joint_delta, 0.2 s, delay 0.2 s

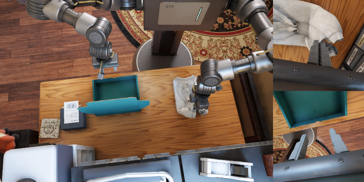R joints 141 53 -123 137 -75 26 -18, 386 -341 216, -1 0 -100, 13 -99 0, 51. L joints 113 10 -112 107 -70 3 103, 539 89 125, 22 3 -98, 97 13 22, 3. Torso joints 632. Base. Camera 777 -174 1160, -29 -3 -96, -2 100 -3

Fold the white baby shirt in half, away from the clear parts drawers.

R501500500500500501499500 L523479513624485455638497 B500500500
